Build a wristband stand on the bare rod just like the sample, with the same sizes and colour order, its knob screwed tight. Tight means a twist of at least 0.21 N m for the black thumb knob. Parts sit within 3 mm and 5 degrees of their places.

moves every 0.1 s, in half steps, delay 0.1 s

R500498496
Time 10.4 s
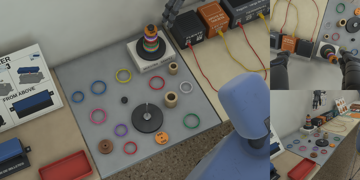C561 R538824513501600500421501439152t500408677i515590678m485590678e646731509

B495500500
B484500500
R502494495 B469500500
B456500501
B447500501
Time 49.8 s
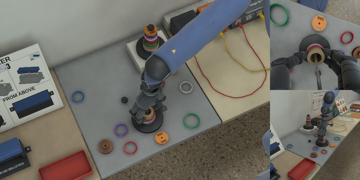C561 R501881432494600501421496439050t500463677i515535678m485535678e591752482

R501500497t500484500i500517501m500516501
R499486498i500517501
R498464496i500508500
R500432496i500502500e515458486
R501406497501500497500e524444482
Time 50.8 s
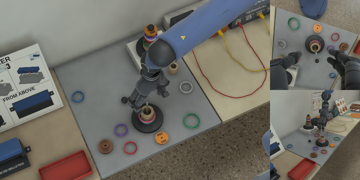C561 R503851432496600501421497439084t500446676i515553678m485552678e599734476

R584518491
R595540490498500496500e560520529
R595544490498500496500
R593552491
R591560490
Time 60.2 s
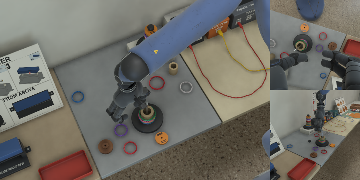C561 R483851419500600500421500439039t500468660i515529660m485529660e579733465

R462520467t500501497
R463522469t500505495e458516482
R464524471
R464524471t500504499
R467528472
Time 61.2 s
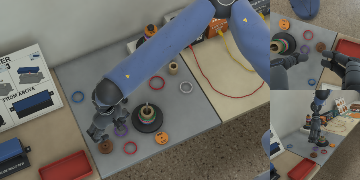C561 R465866406501600500421501439036t500470659i515529660m485528660e556743456

R478540482e472530491
R483544484e471536494
R487544486e475534499
R489544490e478534500
R492542493e483532501
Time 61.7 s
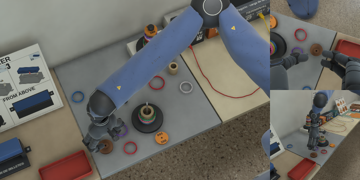C561 R460878402501600500421501439036t500470659i515529660m485528660e548750453

R495536494e487528502
R497528495e490524503
R500524496e493520503
R501516497
R499510498
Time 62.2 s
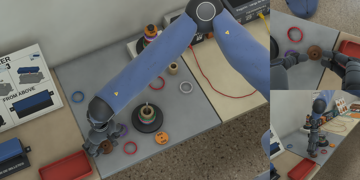C561 R459887401500600500421500439036t500470659i515529660m485528660e545756453

R499504498
hold
hold
hold
R500508500t500507500i500492500m500492500
R501518502t500500499i500499500m500499500
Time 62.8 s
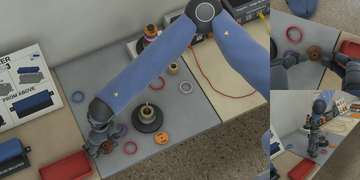C561 R459888401500600500421500439035t500470659i515528660m485528660e544757453

R501524502t500502499i500498499m500498499
R500520500t500504500i500495500m500495500
R501512497t500509501i500495500m500495500
Rt500504501
Rt500503500i500496500m500496500
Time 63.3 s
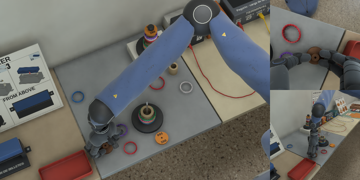C561 R459893402500600500421500439020t500478659i515521660m485521660e543761454

Rt500502500
Rt500499499i500499500m500499500
Rt500501500i500497500m500497500
Rt500504500i500495500m500495500
hold
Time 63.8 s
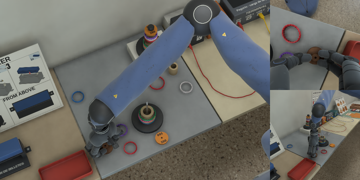C561 R459893402500600500421500439015t500480659i515518660m485517660e543761454

Rt500499500i500495500m500500499
Ri500495500m500500499
Rt500502498i500499499m500497498
Rt500506498i500499499m500495499
Rt500507497i500499498m500495498
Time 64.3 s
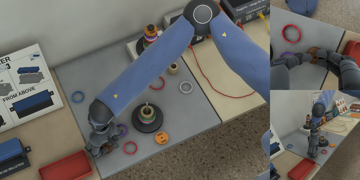C561 R459893402500600500421500439012t500480659i515513660m485517660e543761454

R501496497m500494498
R501482497i500497498
R501462497t500505498
R504430500m500493496e519458498
R512406506e530442499
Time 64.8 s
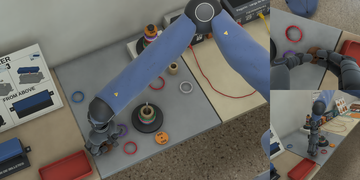C561 R459888402500600500421500439011t500481658i515514660m485517661e544759454

R522394514e545434507
R535398523t500506497i500496498m500492496e555438513
R550408534t500507497e568444525
R562420546e578452534
R574438553m500491495e584462542
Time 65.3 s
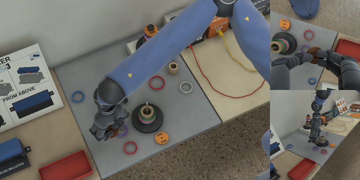C561 R468863408499600500421500439011t500482659i515513660m485517661e558742456

R582454556i500495497e588472544
R587466561e591480547
R589478561e593488546
R586486559e590492544
R573492551e577498536
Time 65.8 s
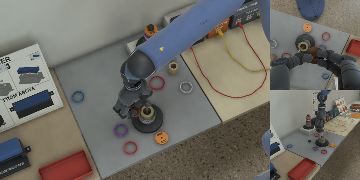C561 R490853424499600500421499439011t500482659i515513660m485517661e583734468

R551500538e552504526
R529510519e526508517
R512508506t500504498i500497498m500492495
hold
hold
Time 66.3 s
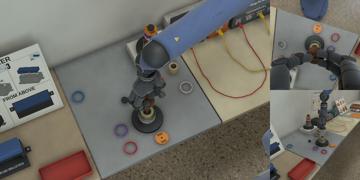C561 R500854431500600500421500439011t500481659i515513660m485517661e595734474

Rm500493496
R501498497
R501502497503500501500
R502506499504500505500t500505498m500492496
R499508498
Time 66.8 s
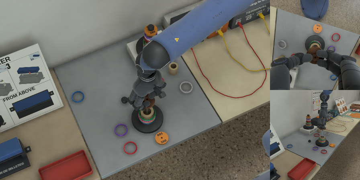C561 R501854432500600501421500439011t500481659i515513659m485517661e595734474

R499508498
R501508497
R498498496t500506498
R498494496t500506497m500492495
hold
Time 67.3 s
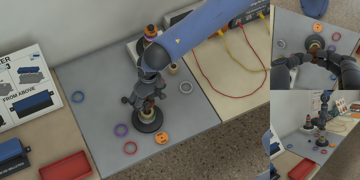C561 R500856432498600502421500439011t500481659i515513659m485516661e595735475

Ri500497499
hold
hold
hold
R501498497
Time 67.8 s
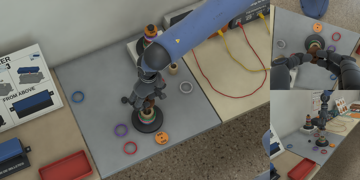C561 R500856432498600502421500439011t500481659i515513659m485516660e595735475

R501500497
hold
R501500497
R499500498
R498502496
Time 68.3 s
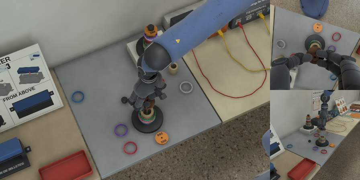C561 R501856432498600502421500439011t500481659i515513660m485516660e595735475

hold
R501502497
hold
R499500498
R498500496
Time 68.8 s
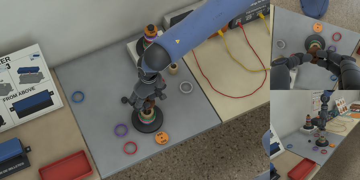C561 R501857432498600502421500439011t500481659i515513660m485516660e595736475

R500502496
R501502497
hold
R499500498
R498502496
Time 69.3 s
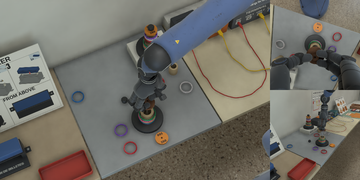C561 R501858432498600502421500439011t500481659i515513660m485516660e595736476

hold
R500500496
R501500497
R499502498
hold
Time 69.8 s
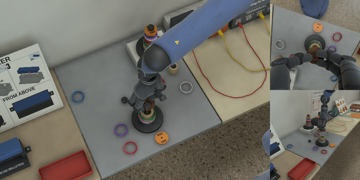C561 R501859432498600502421500439011t500481659i515513660m485516660e595737476

R501500497
R501500497
R500502496
hold
R499500498
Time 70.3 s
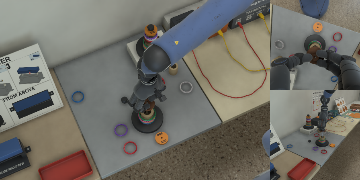C561 R500860432498600502421500439011t500481659i515513660m485516660e594737476

R499500498
hold
R501502497
Ri500499500
R499500498
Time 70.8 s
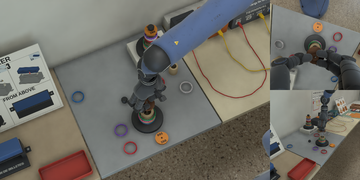C561 R500860432498600502421500439011t500481659i515513660m485516660e594737476

Rt500507496i500498499
R501498497i500497499m500491495
R503496496
R500496496
R498494496
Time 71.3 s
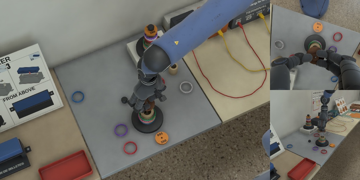C561 R501860432498600502421500439011t500481659i515513660m485517660e594737476

R500494496
R501496497
R501500497
hold
R501502497
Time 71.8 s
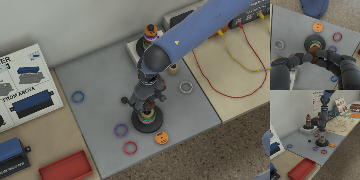C561 R501859432498600502421500439011t500481659i515513660m485517660e594737476

R499502498
hold
R498502496
hold
R499504498
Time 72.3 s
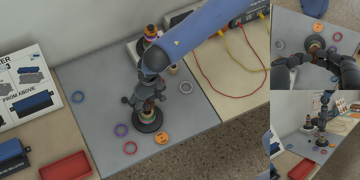C561 R500860432498600502421500439011t500481659i515513660m485516660e594738476

R498502496
R497500499
R499498498
R499498498
R499500498
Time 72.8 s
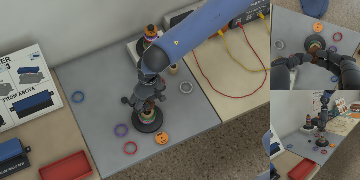C561 R500860432498600502421500439011t500481659i515513660m485516660e594738476

Rt500507497i500498499m500492496
R501502497i500497499m500491496
R499500498
R500498500
R503498501
R502496499
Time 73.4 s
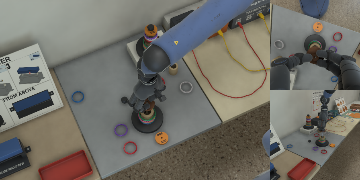C561 R500860432498600502421500439011t500481659i515513660m485516660e594738476

R503496496
hold
R501498497
R498500496
R498502496
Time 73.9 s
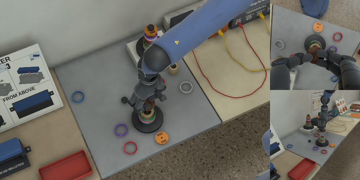C561 R501860432498600502421500439011t500481659i515513660m485517661e594738476

hold
R501500497t500505498i500498499m500492496
R501500497
R501502497
R499502498t500505497i500498498m500492495
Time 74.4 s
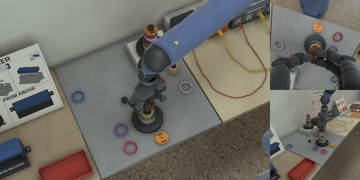C561 R501860432498600502421500439011t500481660i515513660m485517660e594738477

hold
R499500498t500506497i500497498
hold
R498502496
Rt500505497i500498499
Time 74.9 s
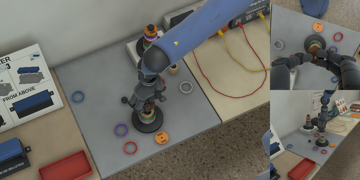C561 R501861432498600502421500439011t500481659i515513660m485517660e594739477

R499502498
hold
R501502497502500499500
Rt500506497i500497499m500491495
R498502496t500505498i500498499m500492496
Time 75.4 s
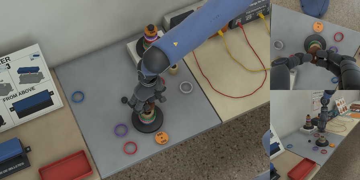C561 R501862432499600502421500439011t500481659i515513660m485517660e593739477

hold
R499502498t500505497
hold
R501502497
Rt500506497m500492495
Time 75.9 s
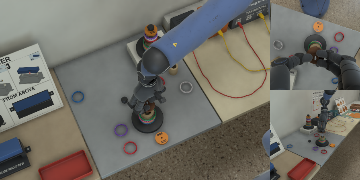C561 R501863432499600503421501439011t500481659i515513660m485516660e593739477

R501502497t500505497
Rm500492496
R499502498
hold
hold
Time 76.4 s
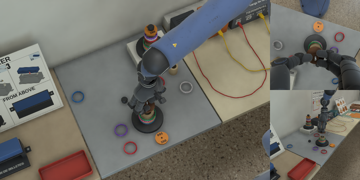C561 R501864432499600503421501439011t500481659i515513660m485517660e592740477

R501500497t500506497i500497499m500491495
R501502497t500507497
R499502498i500497498
R499502498
hold
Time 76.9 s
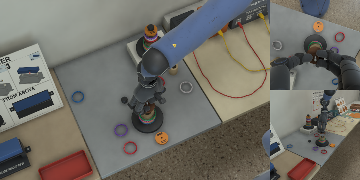C561 R501864432499600502421501439011t500481659i515513660m485517660e592740477

R498502496
R498502496499500498500
R499502498
Rt500505498i500498500m500492496
R500502496t500505497i500498499
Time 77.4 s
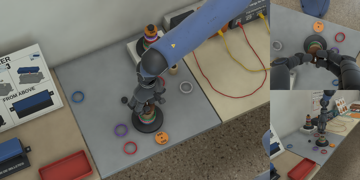C561 R501865432500600502421501439011t500481659i515513660m485517660e592741477

Rt500506497i500497499m500491495
R499502498502500499500i500498499m500492495
R499500498
R500500496
Ri500497498m500491495
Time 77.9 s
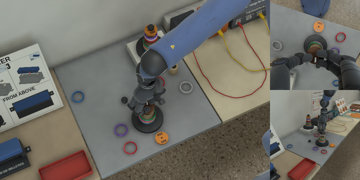C561 R501866432500600503421502439011t500481659i515513660m485517660e591741477

R499502498t500505498i500498499m500492496
hold
R501502497t500505497
hold
R499502498
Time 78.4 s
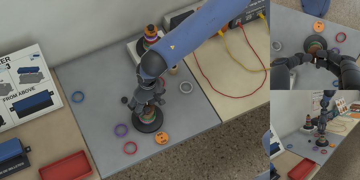C561 R501867432500600503421502439011t500481659i515513660m485517660e591742477

hold
R501500497
R501500497t500506497
R499502498t500505498
R499502498
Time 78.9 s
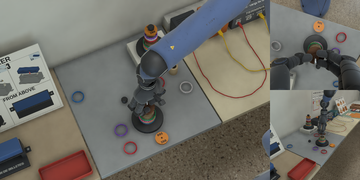C561 R501867432500600503421502439011t500481659i515513660m485517660e590742477

Rt500506497
R500502496t500507497i500497498m500491495
hold
R499502498t500507496
hold
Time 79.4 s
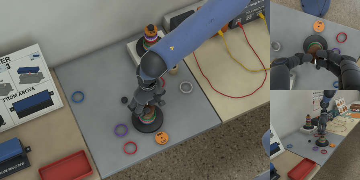C561 R501868432500600503421502439011t500481659i515513660m485517660e590743477

R499500498
R501502497t500506497i500497499
Rt500505498i500498499m500492496
R498502496
Rt500505497
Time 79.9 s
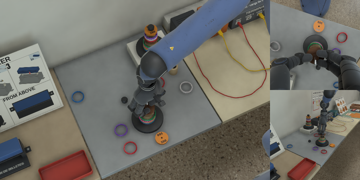C561 R501869432500600503421502439011t500481659i515513660m485517660e590743478

R499500498
R501500497t500506497
R501502497
R499502498499500498500i500497499m500491495
hold
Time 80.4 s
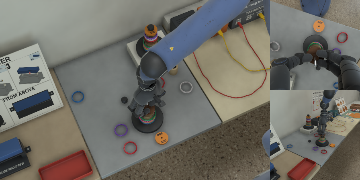C561 R501870432500600503421502439011t500481659i515513660m485517660e590744478

R500500496
R501502497t500507496i500497498
hold
R499500498
R499500498
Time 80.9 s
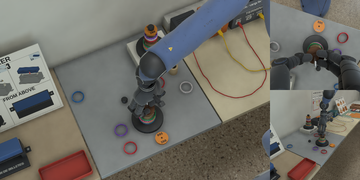C561 R501870432501600502421502439011t500481659i515513660m485517660e589744478

R501502497
hold
R499502498
hold
R501500497
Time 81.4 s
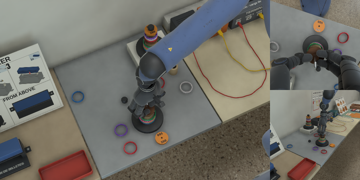C561 R501871432501600502421502439011t500481659i515513660m485517660e589745478

R500500496
hold
hold
R499498498
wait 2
R501502497
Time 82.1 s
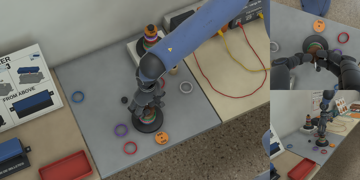C561 R501872432501600502421502439011t500481659i515513660m485517660e589745478

R501510497
R499516498
R499516498
R501510497
Rt500506497
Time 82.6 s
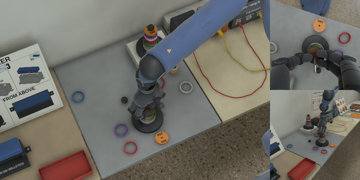C561 R501875432501600502421502439011t500481659i515513660m485517660e588747479

hold
R498500496t500506497i500496498
hold
Rt500503499i500498499m500495498
R501502497t500499500i500501500m500501500
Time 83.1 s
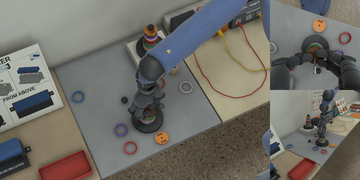C561 R500875432501600502421502439011t500481659i515513660m485517660e587748479

Rt500498500i500502500m500502500
R501500497t500497500i500503500m500503500
R499488498t500496500i500505500m500504500
R499470498t500492500i500511500m500508500
R500442496t500485501i500517500m500516500e518468491
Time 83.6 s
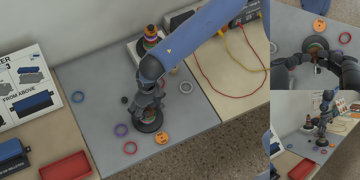C561 R501874432501600502421502439019t500478659i515517660m485520660e588748479

R500414496t500486503i500517503m500515503e525450483
R502398499e533444482
R504402505e535452485
R514436524e541472498
R525478552e548498517
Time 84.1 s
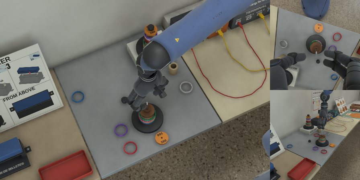C561 R501852433500600502421502439051t500462661i515536663m485536663e595735475

R535518574497500499500e555520531
R541536585e558530539
R544544588e558536539
R546544587e559538536
R546546587e558536532
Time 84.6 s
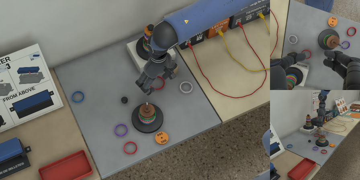C561 R512859454500600500421501439051t500462662i515536663m485536663e609739482

R546544587e557536531
R545544589501502502500e558536528
R545544589
R544544583
R540546574
